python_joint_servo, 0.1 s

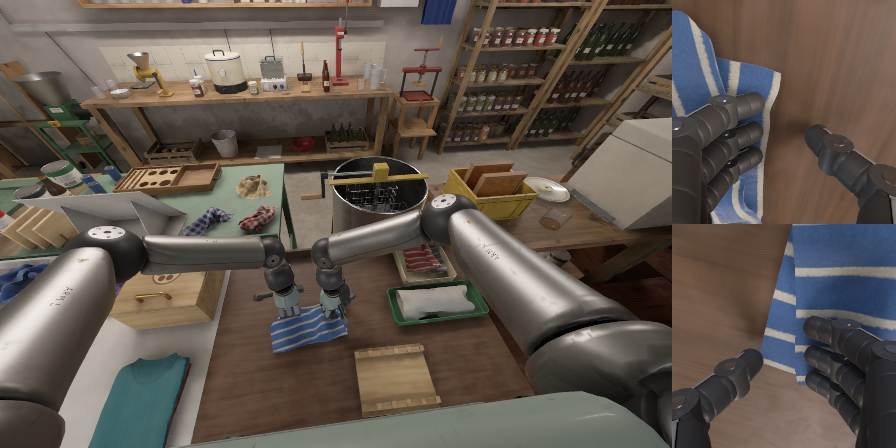R joints 77 8 -117 86 -67 -15 62, 455 -55 23, 4 -12 -99, -31 94 -13, 30, tips 0 -25 145, 23 23 147, 0 23 147, -23 23 147. L joints 76 23 -114 92 -58 -20 -19, 484 110 21, 10 1 -100, 99 7 10, 30, tips 0 25 145, 23 -23 147, 0 -23 146, -23 -23 146. Torso joints 851. Base. Camera 135 -8 778, 68 -8 -73, -11 -99 0
right.servo_j([1.342, 0.144, -2.045, 1.509, -1.167, -0.266, 1.081])
right.gripper.move(0.030)
right.move_thumb(0.000, -0.025, 0.145)
right.move_index(0.023, 0.023, 0.147)
right.move_middle(0.000, 0.023, 0.147)
right.move_ring(-0.023, 0.023, 0.147)
left.servo_j([1.320, 0.402, -1.995, 1.605, -1.020, -0.342, -0.325])
left.gripper.move(0.030)
left.move_thumb(0.000, 0.025, 0.145)
left.move_index(0.023, -0.023, 0.147)
left.move_middle(0.000, -0.023, 0.146)
left.move_ring(-0.023, -0.023, 0.146)
torso.move(0.851)
base.move(0.000, 0.000, 0.000)

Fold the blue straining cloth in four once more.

right.servo_j([1.338, 0.153, -2.045, 1.510, -1.168, -0.268, 1.092])
right.gripper.move(0.031)
right.move_index(0.023, 0.023, 0.146)
right.move_middle(0.000, 0.023, 0.146)
right.move_ring(-0.023, 0.023, 0.146)
left.servo_j([1.317, 0.403, -1.997, 1.603, -1.015, -0.345, -0.327])
left.gripper.move(0.031)
left.move_index(0.023, -0.024, 0.147)
left.move_middle(0.000, -0.024, 0.147)
left.move_ring(-0.023, -0.023, 0.147)
